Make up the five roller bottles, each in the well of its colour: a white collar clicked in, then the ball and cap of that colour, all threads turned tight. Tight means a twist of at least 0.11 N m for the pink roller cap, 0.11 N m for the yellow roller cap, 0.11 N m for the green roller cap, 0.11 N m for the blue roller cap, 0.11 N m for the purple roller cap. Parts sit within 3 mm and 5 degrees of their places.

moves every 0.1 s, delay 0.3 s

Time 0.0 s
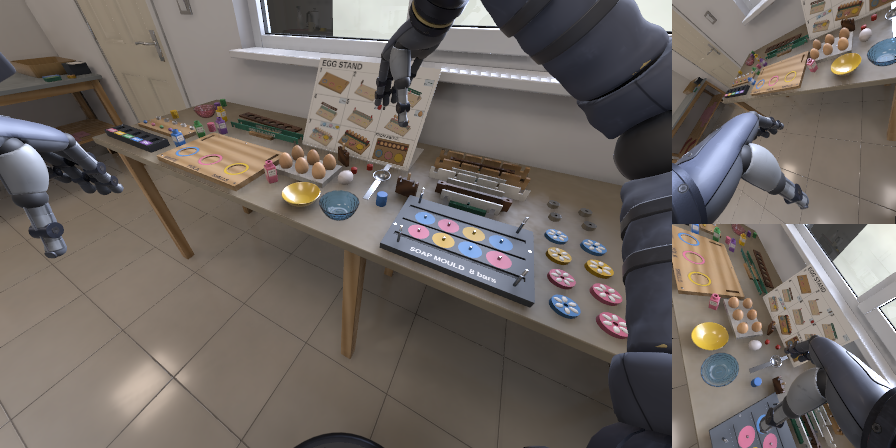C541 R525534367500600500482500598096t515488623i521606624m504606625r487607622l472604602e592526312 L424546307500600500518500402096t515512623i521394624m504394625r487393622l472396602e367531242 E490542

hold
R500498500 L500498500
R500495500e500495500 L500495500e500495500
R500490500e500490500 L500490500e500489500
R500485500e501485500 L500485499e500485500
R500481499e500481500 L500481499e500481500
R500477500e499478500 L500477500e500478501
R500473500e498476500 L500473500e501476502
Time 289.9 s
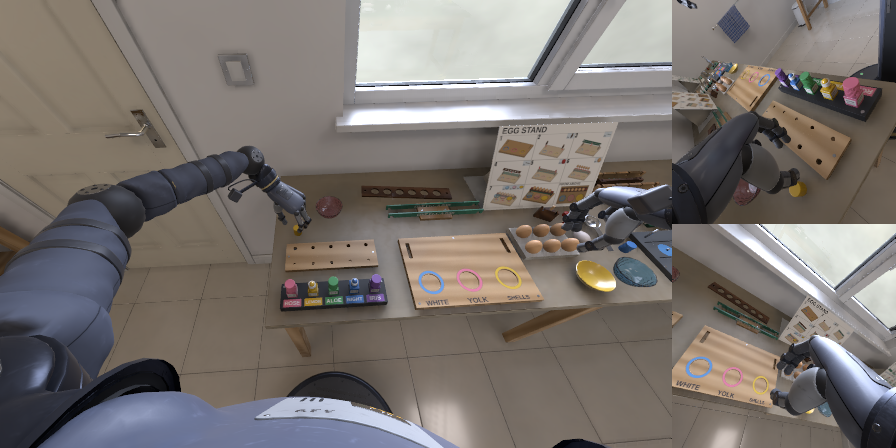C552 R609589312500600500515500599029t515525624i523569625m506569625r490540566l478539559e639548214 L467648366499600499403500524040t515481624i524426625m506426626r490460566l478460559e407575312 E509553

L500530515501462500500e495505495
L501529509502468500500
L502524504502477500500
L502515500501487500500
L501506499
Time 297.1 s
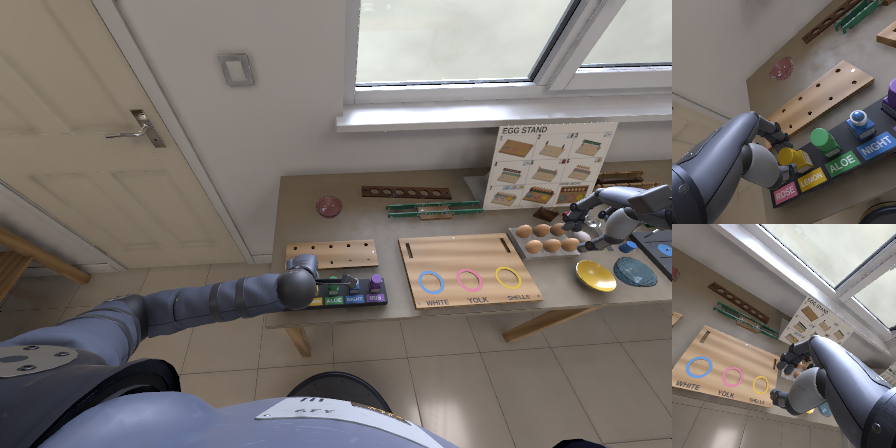C552 R609589312500600500515500599029t515525624i523569625m506569625r490540566l478539559e639548214 L484656320500600499508499400019t515473625i523439625m506439625r489457556l478459551e406612281 E509553

Le508517475
Le510519471
Le513519469
Le515518469
L499501500e514514473
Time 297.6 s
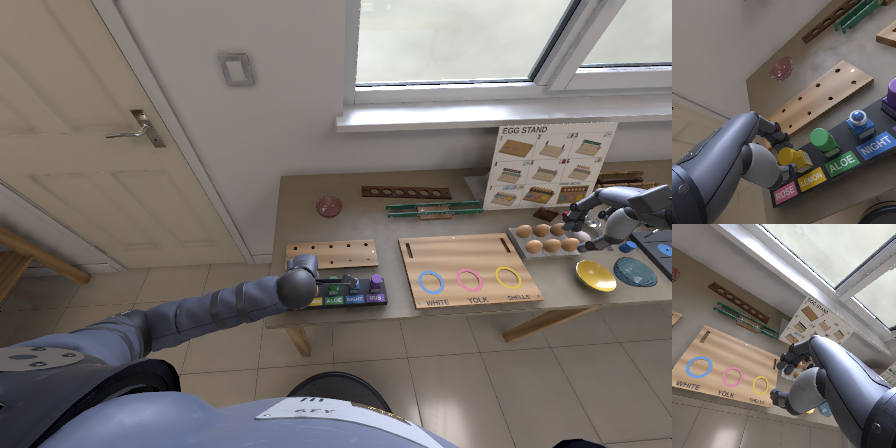C552 R609589312500600500515500599029t515525624i523569625m506569625r490540566l478539559e639548214 L484656320500600499507499400019t515473625i523439625m506439625r489457556l478459551e409618272 E509553

L499501500500500501500e508507485
hold
hold
hold
L500501500500523500500
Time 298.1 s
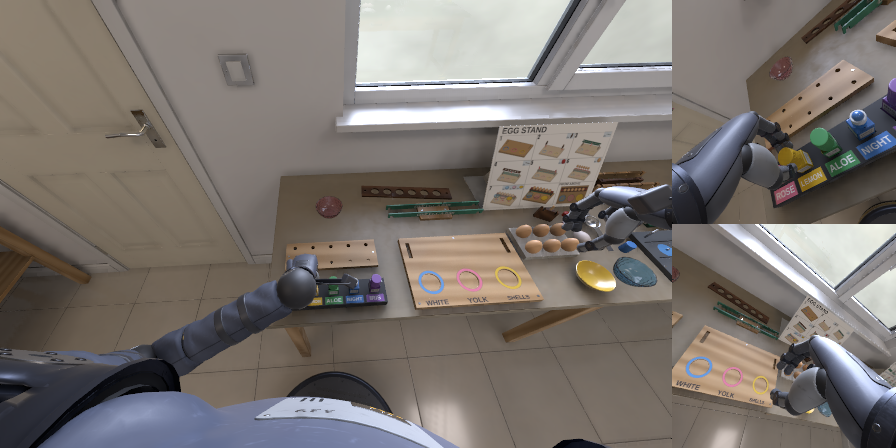C552 R609589312500600500515500599029t515525624i523569625m506569625r490540566l478539559e639548215 L484656320499600499507499400019t515473625i523439625m506439625r489457556l478459551e414624262 E509553

L500501500500547500500t500477493i499508498
L499501499499555499500
L499501499499555499500
L500501499500553499500
L500501499500550499500
L499501500499547499500
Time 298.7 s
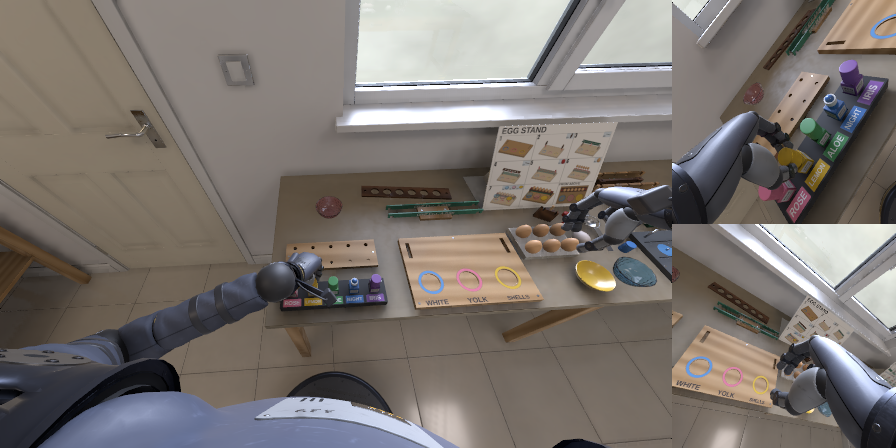C552 R610589312500600500515500599029t515525624i523569625m506569625r490540566l478539559e639548215 L484656320498600499445498416019t515473625i524439625m506438625r489457556l478459551e395609271 E509553

L499501500499546499500e498464540
L499501500500546499500e506467541
L498501501500546500500
L499501501499547500500
L500501501499550500500
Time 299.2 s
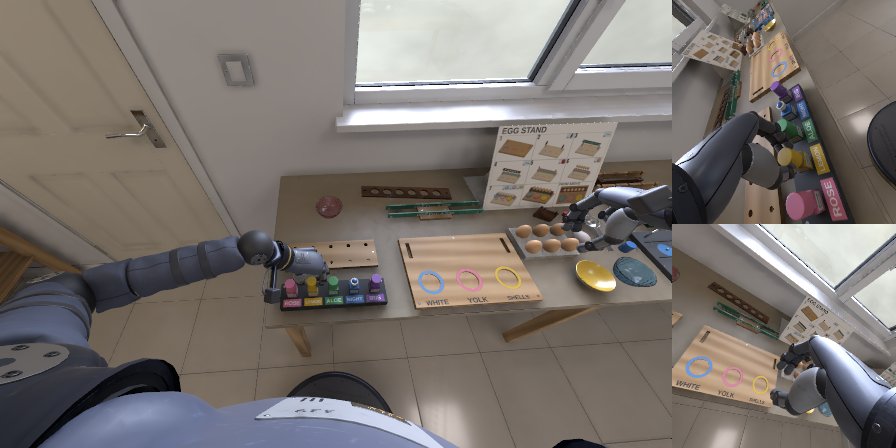C552 R609589312500600500515500599029t515525624i523569625m506569625r490540566l478539559e639548215 L484656320498600501400498492019t514473625i524439625m506439625r489457556l478459551e391590291 E509553

L500501501500554499500
L500501501500556499500
L500501501500556500500e543497529
L500501501500555500500
L500501501500555500500
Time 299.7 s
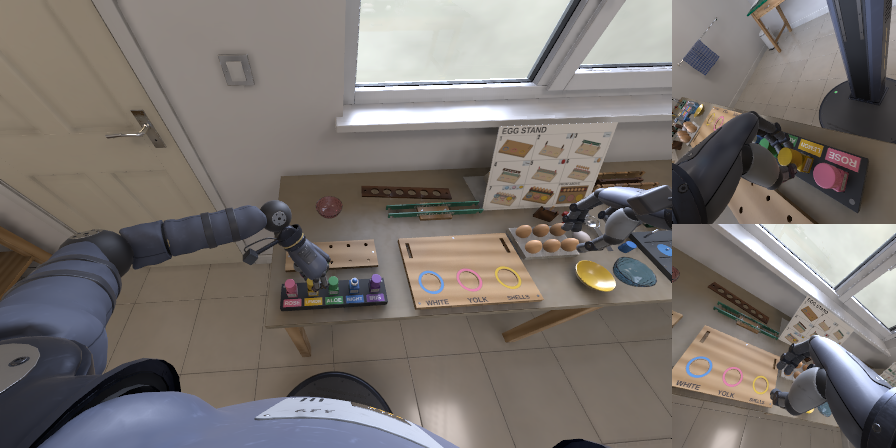C552 R609589312500600500515500599029t515525624i523569625m506569625r490540566l478539559e639548215 L484656320500600502435499576019t515473625i524439625m506439625r489457556l478459551e407590305 E509553

L501501501500556501500
L501501501500554501500e536492515
L501501501500535500500t502477493m499513494
L500501501500513500500
L500501501
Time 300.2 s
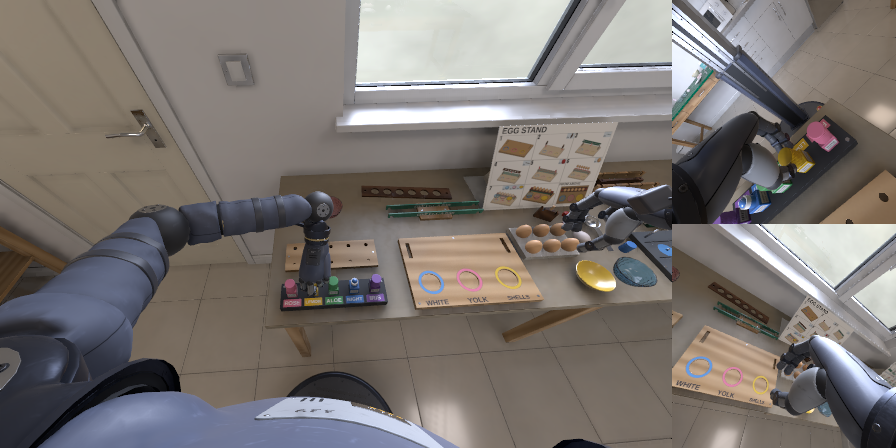C552 R609589312500600500515500599029t515525624i523569625m506569625r490540566l478539559e639548215 L484656320502600500532499595019t515473625i524439625m506439625r489457556l478459551e427587316 E509553

hold
Lt501482495i499507498m500510496
L500500501t500493498i500503499m500504498
Lt500501500i500499500m500499500
L500499501t500502500i500498500m500498500
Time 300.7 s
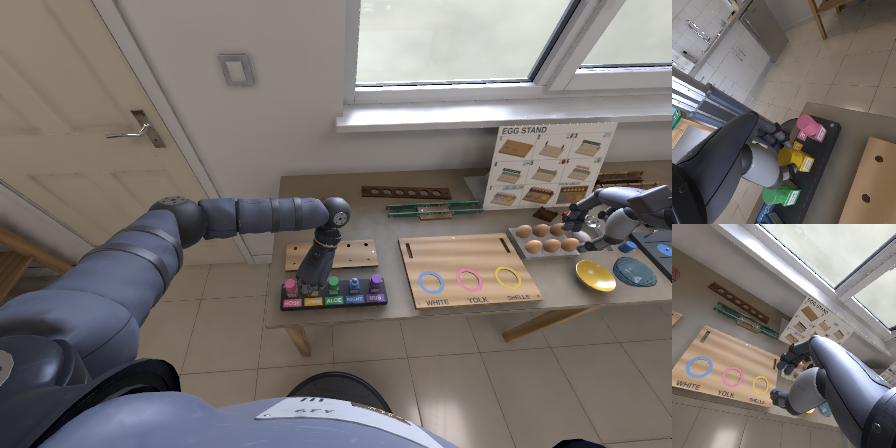C552 R610589312500600500515500599029t515525624i523569625m506569625r490540566l478539559e639548215 L484656320502600500551499586019t515473625i524439625m505439625r489457556l478459551e429586316 E509553

L500498500500498500500t500503500i499497500m500497500
L500498500500478500500t500504500i500496500m500496500
L500499500501455500500t500505500i500492500m500493500r500501502l500501503
L499500500500444500500t500502500i500494500r500502506e463506485
L499500500500442500500t500499500m501496500r500502504l501502506
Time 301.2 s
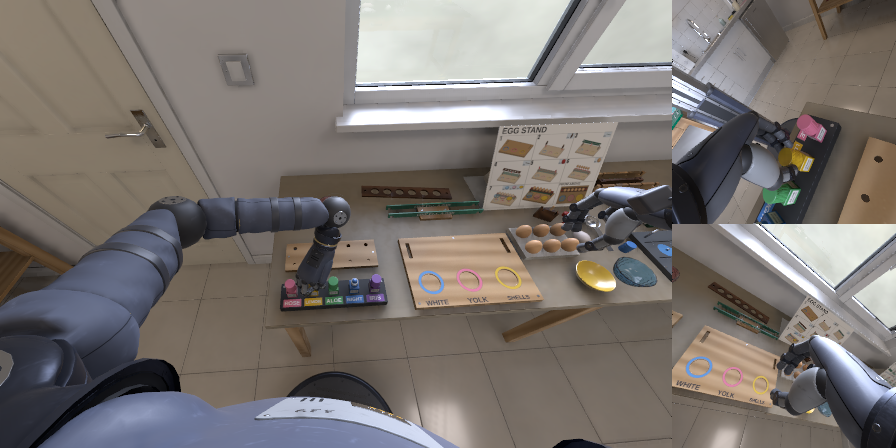C552 R609589312500600500515500599029t515525624i523569625m506569625r490540566l478539559e639548214 L484656320501600500546499589025t515476625i524436625m506436625r489457556l478459551e427587315 E509553

L500499500500441500500r500502507
L500499499500441500500l500500503e454501472
L500500500500441500500r500501504l500500502
L500500500500441499500r500500502l500500502
L500500500501445499500
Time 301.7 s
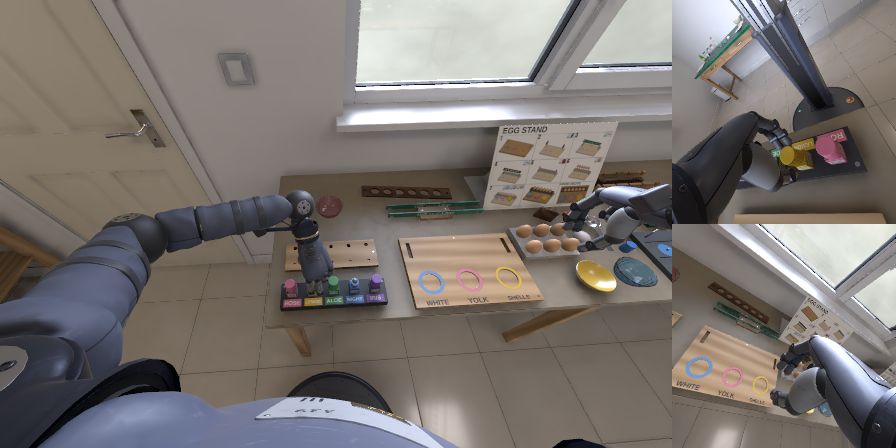C553 R610589312500600500515500599029t515525624i523569625m506569625r490540566l478539559e639548214 L484656320499600501446499584033t515477625i524430626m506429625r490460563l478461557e405589304 E509553

L500500499501449499500l501500501e475508467
L501499499500451499500e485526458
L501500499500451499500e496538452
L500500500501450500500e505539455
L499500501501447501500
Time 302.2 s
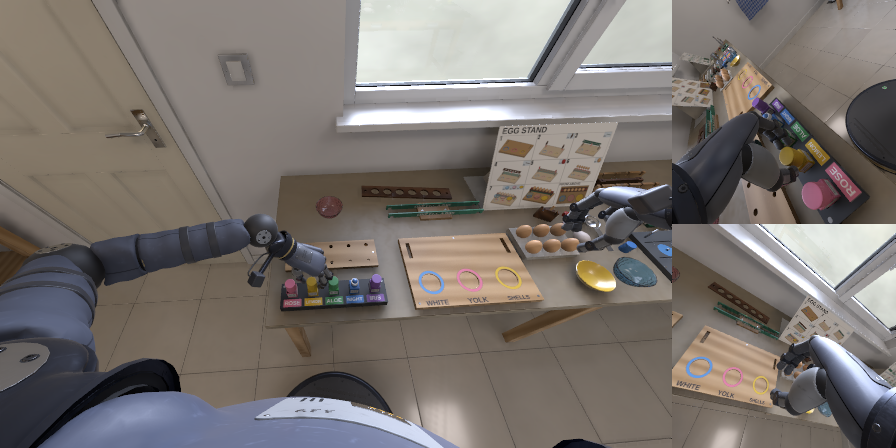C552 R610589312500600500515500599029t515525624i523569625m506569625r490540566l478539559e639548214 L484656320498600500400498496033t515477625i524430626m507429625r490460566l478461559e390594286 E509553

L500500502501445501500
L500500501501443501500
L500500501500441501500
L500501500500440501500
L500502499500444502500
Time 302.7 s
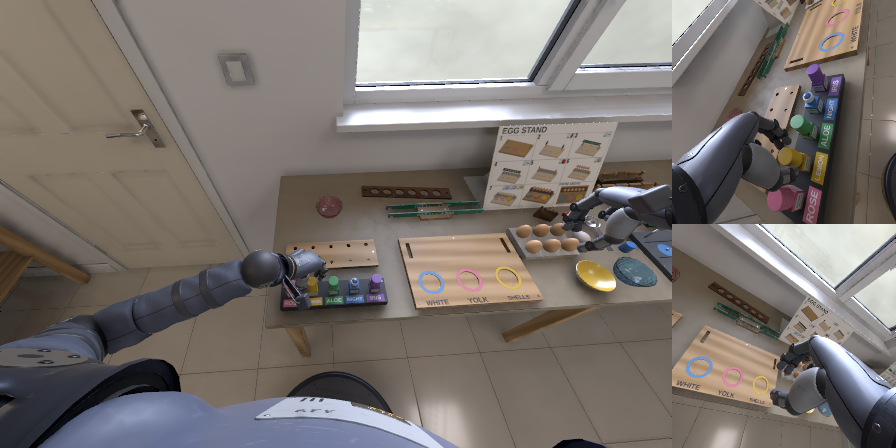C552 R610589312500600500515500599029t515525624i523569625m506569625r490540566l478539559e639548214 L484656320499600499448498415033t515477625i524430626m507429625r490460566l479461559e401616265 E509553

L500501498500466502500
L500500499500488501500
hold
hold
Lt500495500i500505500m500505500
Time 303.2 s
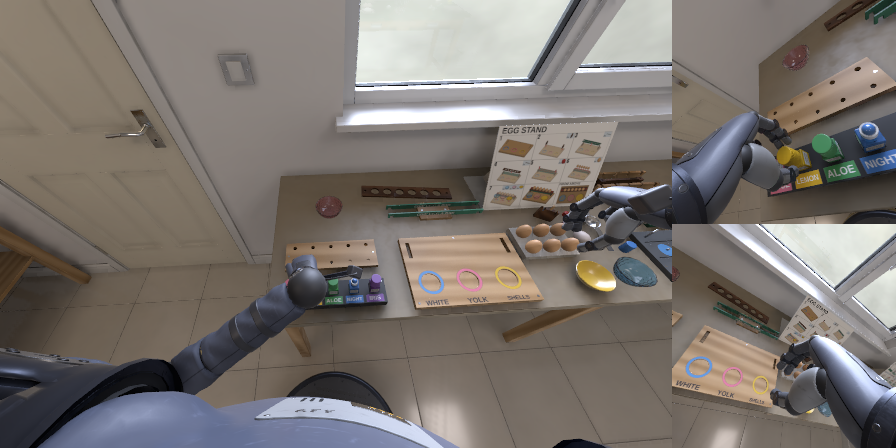C552 R609589312500600500515500599029t515525624i523569625m506569625r490540566l478539559e638548215 L483656320500600498531498405033t515477625i524430626m507429625r490460566l479461559e424629255 E509553

Lt500494500
Lt500494500i500506500m500505500
Lt500495500i500506500m500505500
Lt500500499i500506500m500503500
Lt500492498i499504499m500503499
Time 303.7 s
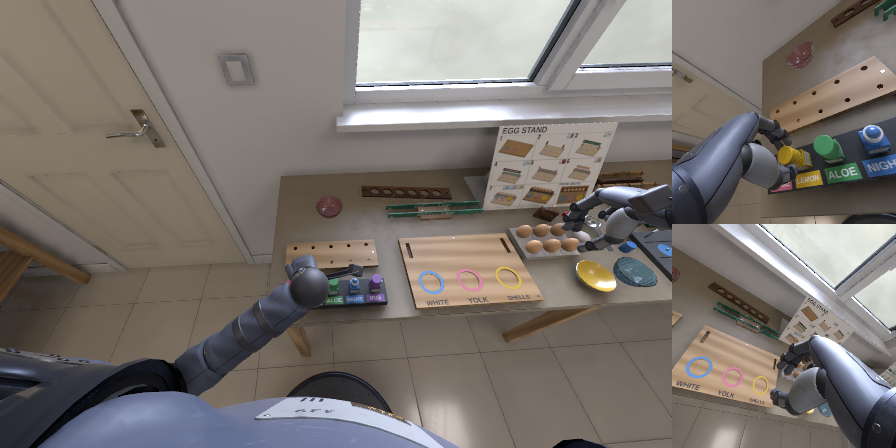C552 R609589312500600500515500599029t515525624i523569625m506569625r490540566l478539559e639548215 L484656320500600498531498405024t515473625i524434626m507433625r490460566l479461559e425629255 E509553

Lt501483495i498506498m499506497r500500497l500500498
Lt502475492i498508497m499509496
L500500500500504500500t502477493i498509497l501500497
L500500501500525500500t502478493i499511496m500511496r500500497e469489508
L500500501501547500500l501499498
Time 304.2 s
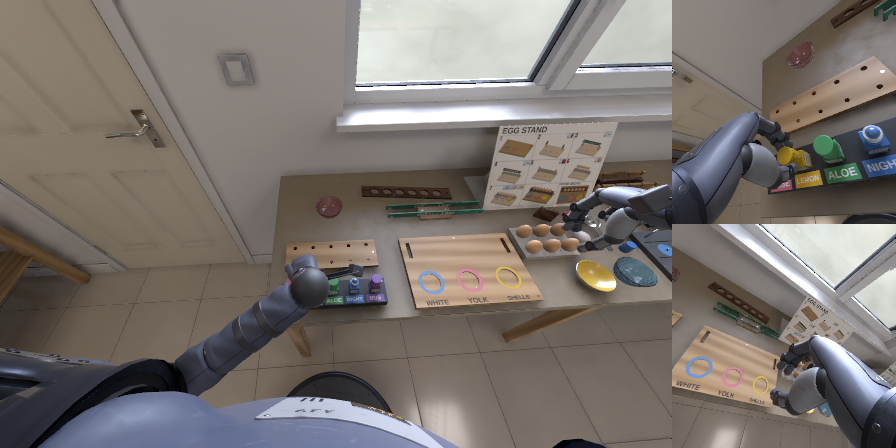C552 R609589312500600500515500599029t515525624i523569625m506569625r490540566l478539559e639548214 L484656320500600498531498405020t515471624i524436626m506435625r490460564l479461558e425629255 E509553

L499500500500557500500r500500497l500500498e435465523
L499500499500559499500
L500500500500558499500r500499497l500500498
L500500500500556499500
L500500500499552499500
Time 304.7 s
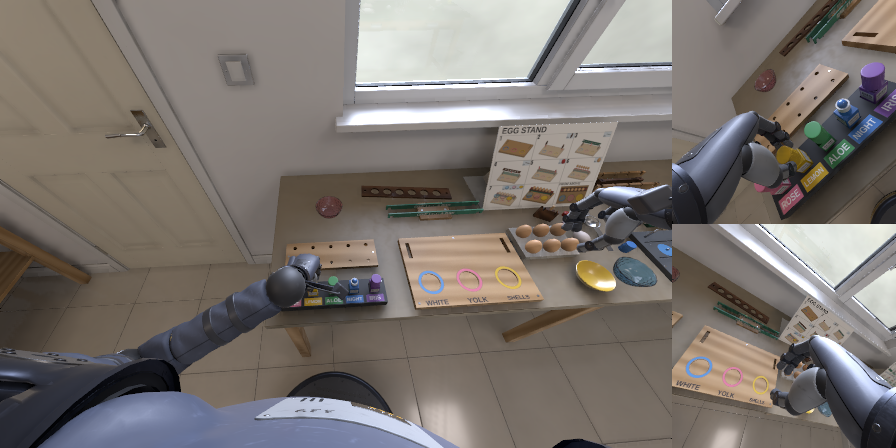C552 R610589312500600500515500599029t515525624i523569625m506569625r490540566l478539559e639548215 L484657320497600499463498407019t516470624i525437625m506435625r490460561l479460555e401615265 E509553

L499500501499549499500i498509497r500499498l500499498
L500500501500548498500e499468540
L500500501500549498500e507471541
L499500501499550499500r500499499l500499499
L500500501499553500500
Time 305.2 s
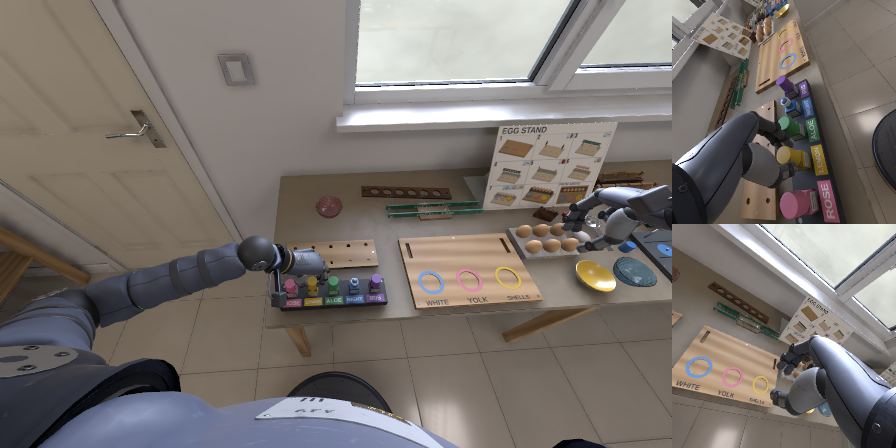C552 R609589312500600500515500599029t515525624i523569625m506569625r490540566l478539559e639548214 L484657320497600501402498481019t516470624i524437625m506435625r490459558l478459552e391595285 E509553

L501500500500557500500
L501500500500559499500
L501500500499560499500
L501500500499560500500e546495529
L501500499500559501500
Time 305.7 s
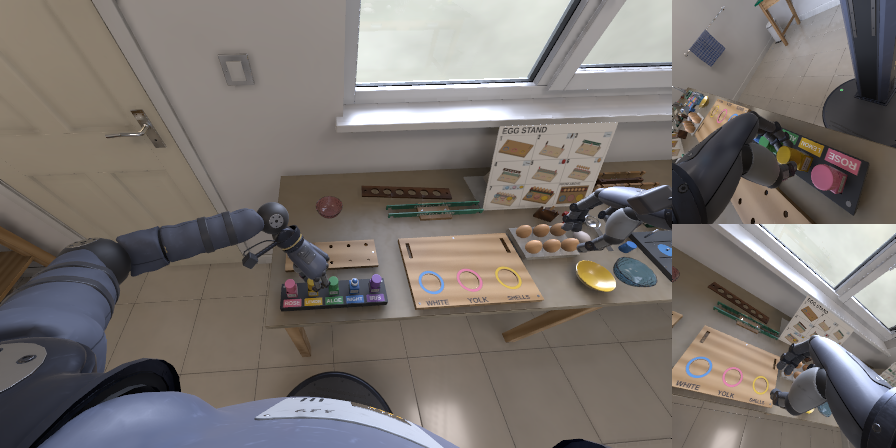C552 R609589312500600500515500599029t515525624i523569625m506569625r490540566l478539559e639548214 L484657320500600502430498571019t516470624i524437625m506435625r490458556l478458551e406592302 E509553

L500500500500559501500
L500500500500556500500e536488518
L500500500500535500500
L500500500500513501500
hold
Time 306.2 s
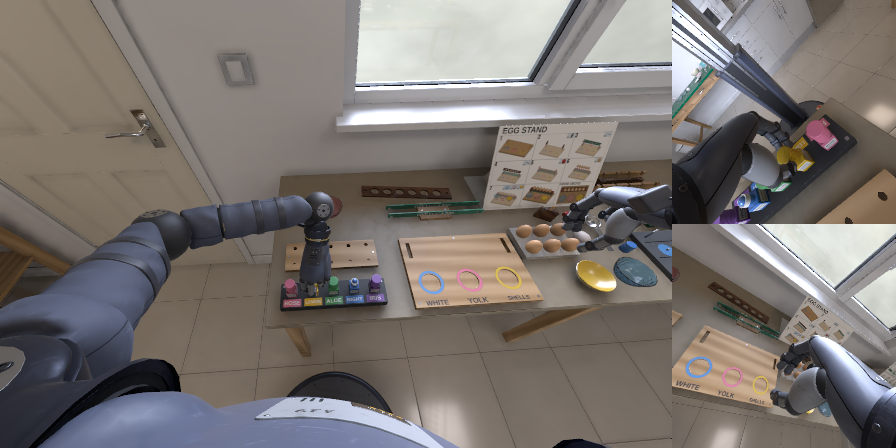C552 R609589312500600500515500599029t515525624i523569625m506569625r490540566l478539559e639548214 L484657320502600501532499595019t516470624i524437625m506435625r490458556l478458551e427588315 E509553

Lt500479493m500511495r500499499
Lt500484495i498507498m500509497
L500499500t500495499i499502499m500503499r499500500
L500498500t500501500i500499500m500499500r500501501
L500498500t500502500i500498500m500498500
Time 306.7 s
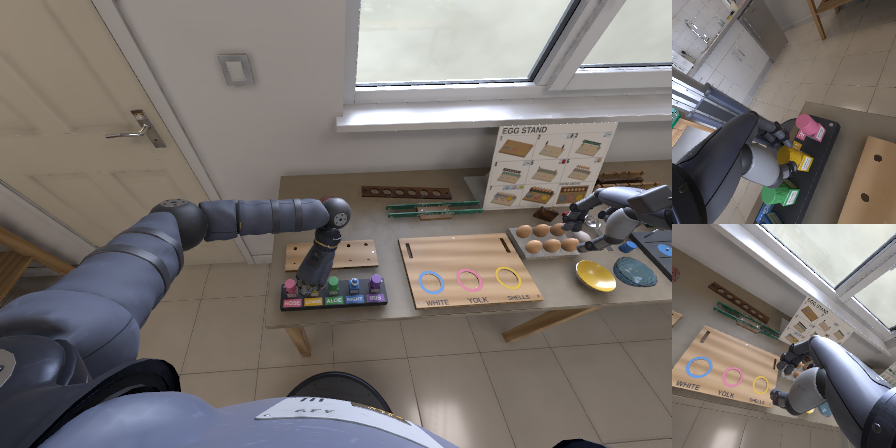C552 R609589312500600500515500599029t515525624i523569625m506569625r490540566l478539559e639548214 L484657320501600500551499586019t516470624i524437625m506435625r490457556l478458551e429587316 E509553

L500498500500496500500t500503500i500497500m500497500
L500498500500475500500t500504500i500496500m500496500
L499499499500453500500t500505500i500495500m500496500r500501502l501502504e471504489
L499499500500444500500r500501506l500501503
L499500500500442500500t499502500l501502506
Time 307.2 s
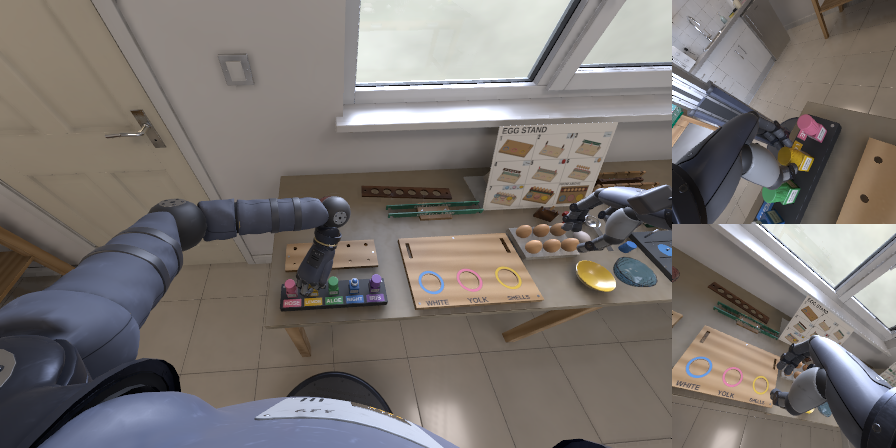C552 R609589312500600500515500599029t515525624i523569625m506569625r490540566l478539559e638548214 L484656320501600501537499593027t516474625i524433625m506431626r490458557l478458551e426588315 E509553

L499501499500441500500l500500503
L500500500500441499500r500500502l500500503e454501473
L500500500500441499500r500500502l500500502
L500500500500442500500
L500500499500445500500r500500502
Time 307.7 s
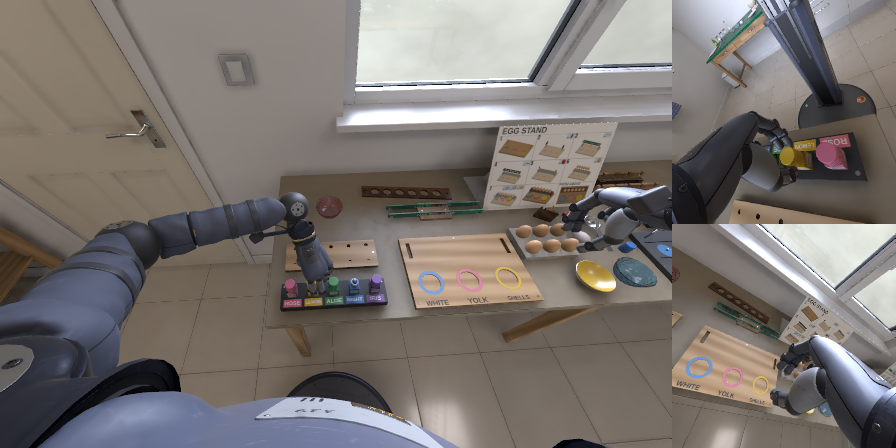C552 R610589312500600500515500599029t515525624i523569625m506569625r490540566l478539559e639548214 L484656320499600501435498576034t515478625i524430625m506429626r490459563l478460557e405590303 E509553

L501500499501449499500r500500502l501500501e476510465
L501500499501451499500e487529455
L500500499500451500500e498540450
L499500500501450500500l500501501
L500500501501447500500e517539459
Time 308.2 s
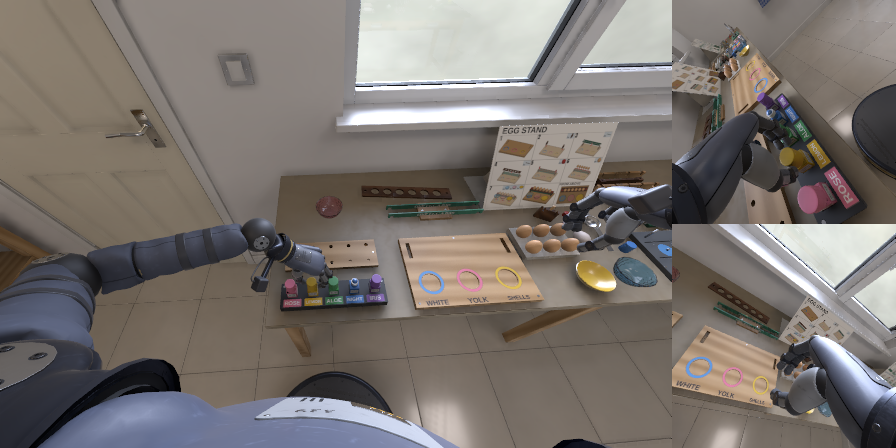C552 R609589312500600500515500599029t515525624i523569625m506569625r490540566l478539559e639548214 L484656320498600500401498485034t515478625i524430625m506429626r490459566l479460559e390595285 E509553

L501500501501445501500
L500500501501442501500
L500500501501441501500
L500501500500441501500
L500501499500446501500e563527482
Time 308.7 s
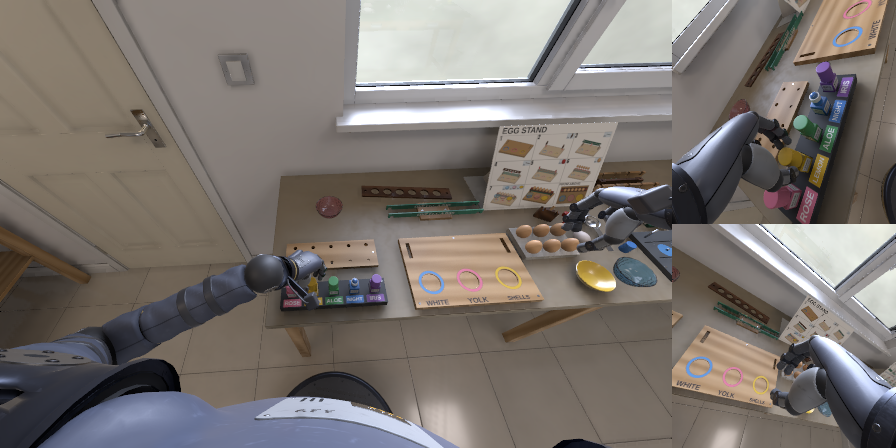C552 R610589312500600500515500599029t515525624i523569625m506569625r490540566l478539559e639548214 L484656320499600499460498409034t515478625i524430625m506429626r490459566l479461560e402617263 E509553

L500501498500467502500
hold
hold
hold
Lt500494500i500505500m500506499
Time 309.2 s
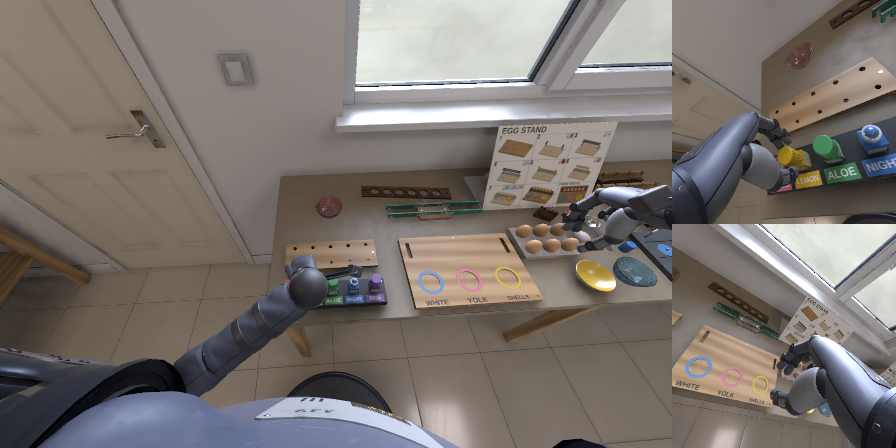C552 R609590312500600500515500599029t515525624i523569625m506569625r490540566l478539559e638548214 L483657320500600498531498405034t515478625i524430625m506429626r490459566l479461560e425629254 E509553

hold
Lt500494500i500505500m500506500
Lt500495500i499505500m500505500
Lt500500499i500505500m499500500
Li500505500m500499500
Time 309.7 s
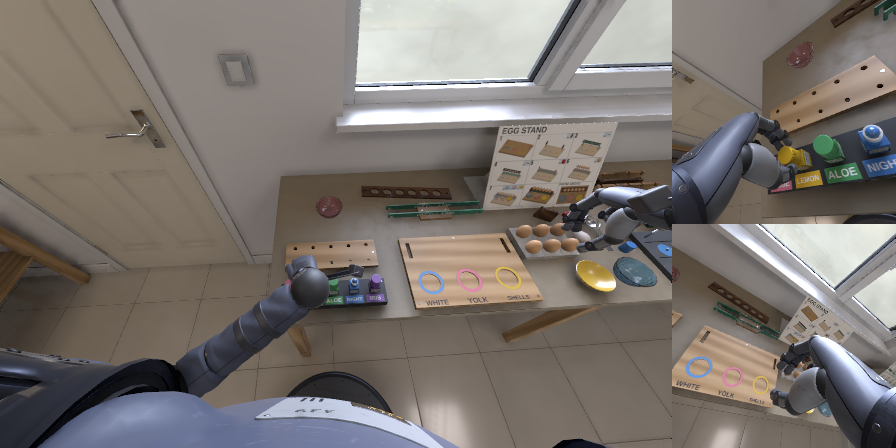C552 R609589312500600500515500599029t515525624i523569625m506569625r490540566l478539559e638548214 L483657320499600498531499405024t515473625i524434625m506434625r490459566l479461560e426629254 E509553

Lt501492498i499502499m500504499l500500499
Lt502483496i499504498m500508497r500500497l501500498
L500500500500505500500t501485497m500507498l501500497
L500500500500527500500t501485496i499507498m500507497
L500500500500548499500t501485496m500508497r500500497l501500497
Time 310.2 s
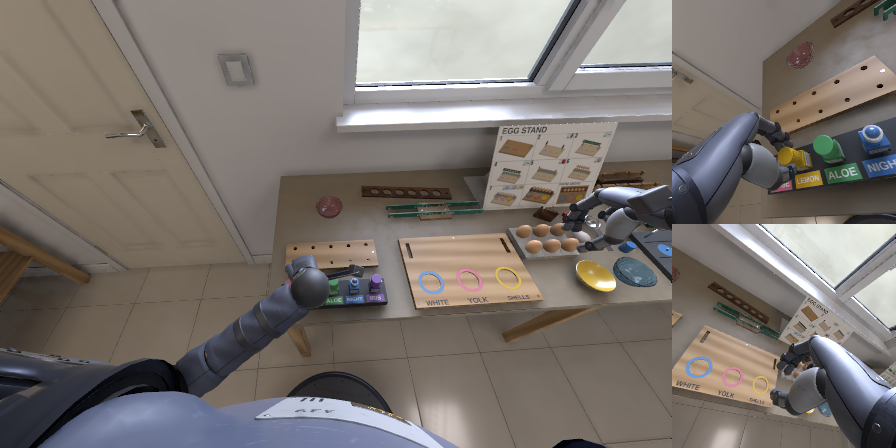C552 R609589312500600500515500599029t515525624i523569625m506569625r490540566l478539559e639548214 L484657320499600498531499405020t515471624i524436625m506436625r490459565l479461559e426629254 E509553

L499500500500557499500t501484496i498508498e434465524
L500500500500559499500t501481494i498509497m499509496r500500497l501500497
L500500500500558499500t501479493i498510497m499510496r500500497
L501500500499556499500l500500498
L500500501499552499500r499499497l500499498
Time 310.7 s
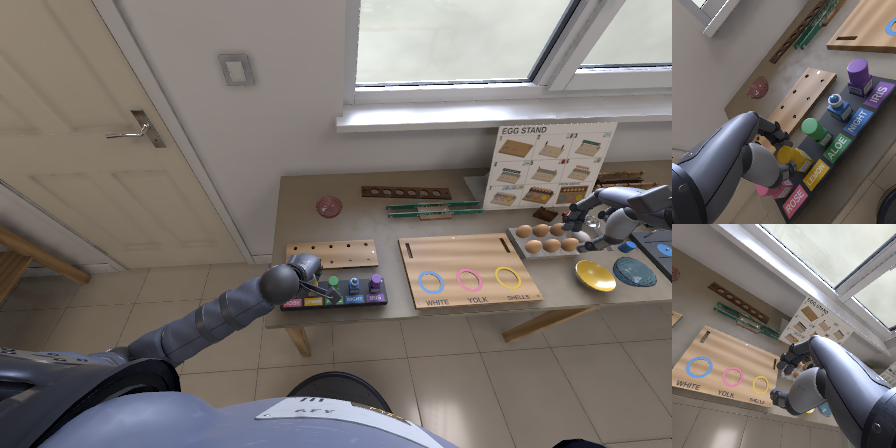C552 R610589312500600500515500599029t515525624i523569625m506569625r490540566l478539559e639548215 L484657320497600499451498413019t516471624i524436625m506436625r491459561l480461555e401616264 E509553

L500500501500549498500
L500500500500548498500e499469540
L500500501499549499500r500499499l500499499e508473542
L500500502499550500500
L501500501499554499500
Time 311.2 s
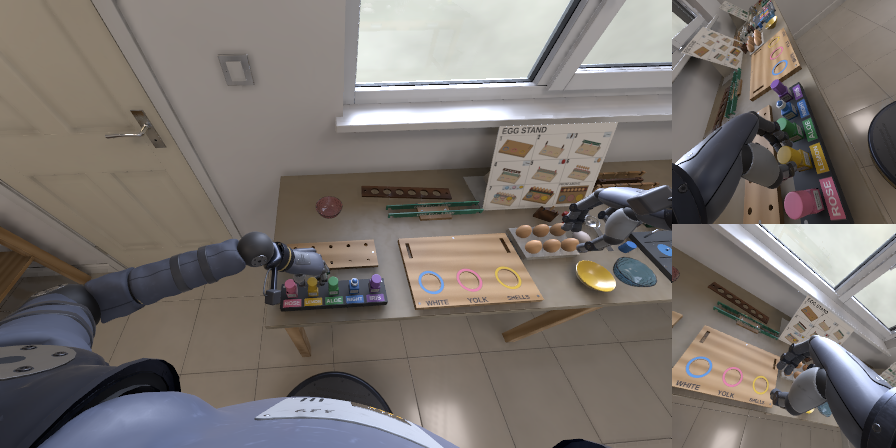C552 R610589312500600500515500599029t515525624i523569625m506569625r490540566l478539559e639548215 L484657320498600501400498491019t516470624i523436625m505436625r490459557l479460552e391596285 E509553

L501500499499557499500t500480493r500499499l500499499
L501500500500559499500
L501500500500560500500
L501500500500560500500e546494529
L501500500499559500500
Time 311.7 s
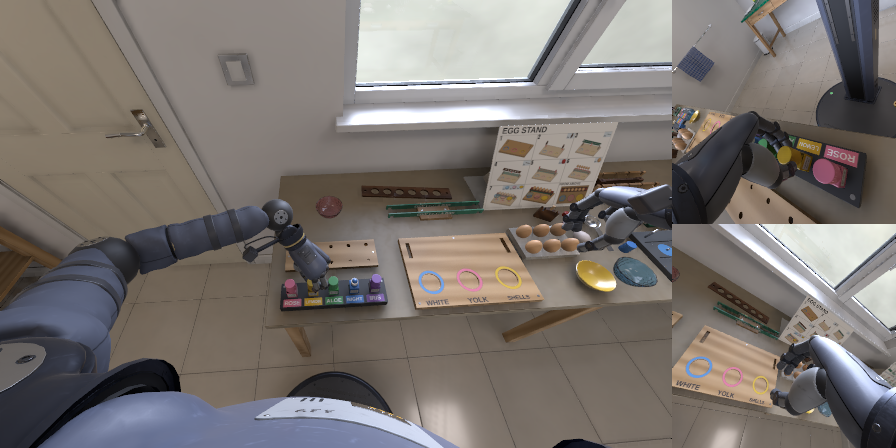C552 R609589312500600500515500599029t515525624i523569625m506569625r490540566l478539559e639548214 L483657320500600502440499580019t516470624i523436625m505436625r490458556l478459551e406593302 E509553

L501500500500559501500
L501499500500554501500e534487518
L500499500500533501500
L500500500
L500500500500502500500t499480494
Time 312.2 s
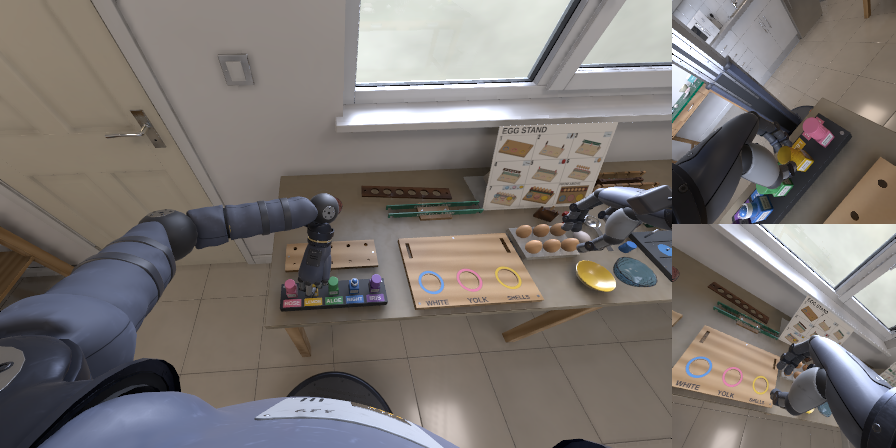C552 R609589312500600500515500599029t515525624i523569625m506569625r490540566l478539559e639548214 L484657320502600501542499591019t515470624i523436625m505436625r490458556l478459551e427589314 E509553

hold
hold
L501499500t500486496i499508498m500507497
L501498500t500496499i500502499m500502499
L500498500t500501500i500499500m500499500
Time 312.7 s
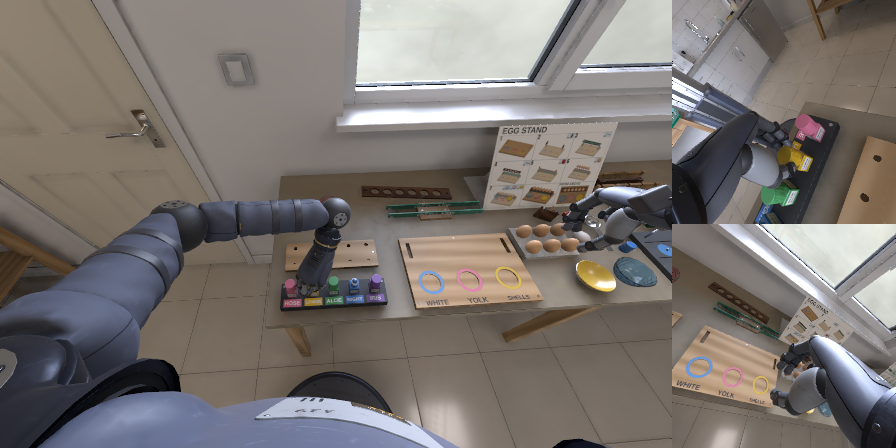C552 R609589312500600500515500599029t515525624i523569625m506569625r490540566l478539559e639548214 L484657320501600500551499586019t514470624i523436625m505436625r490458556l478459551e429588315 E509553

L499498500500496500500t500502500i500497500m500498500
L499498499500475500500t500503500i500496500m500497500
L500499499500453500500t500504500i500496500m500496500e472505489
L499499500500444500500t501505500i500496500m500496500r500502503l501502502
L499500500500442500500t501503500m501497500r500502506l500502505
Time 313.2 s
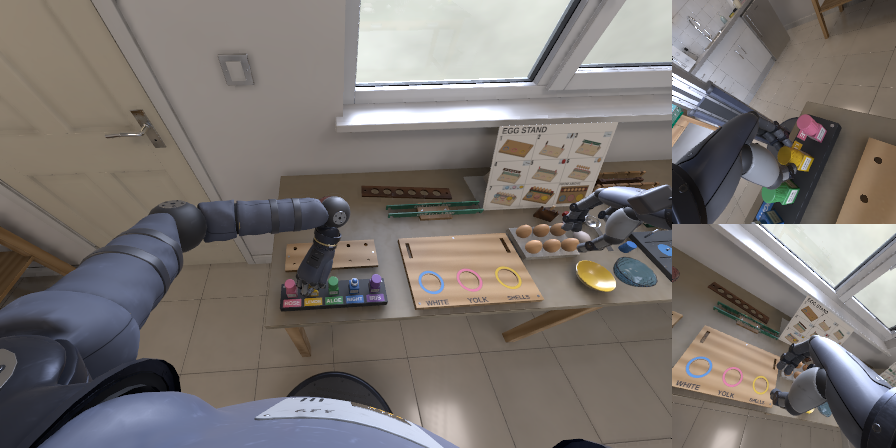C552 R609589312500600500515500599029t515525624i523569625m506569625r490540566l478539559e638548214 L483656320501600501537499593025t514473624i524433625m505433625r490458556l478459551e426588314 E509553

L499501500500441499500r500502505
L500500500500441499500e455501472
L500500500500441500500r500500502l500499503
L500500500500442500500r500500502
L500500499500445500500r500500502l500500503
